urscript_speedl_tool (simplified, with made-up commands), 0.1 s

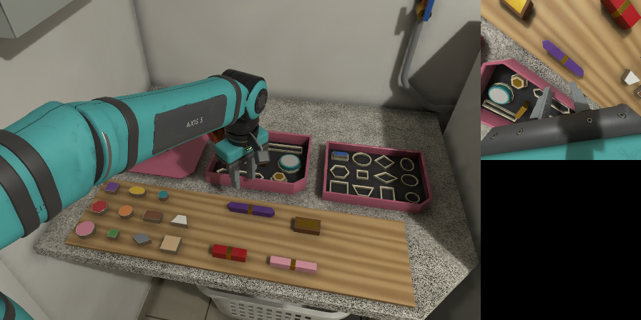R -7 608 600, 1 100 0, -77 1 -64, 35. Camera 678, -2 68 74, 100 2 0

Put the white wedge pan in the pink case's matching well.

speedl(in_tool([-0.091, 0.219, 0.002, 0.01, 0.01, -0.94]), a=5)
rq_move(173)
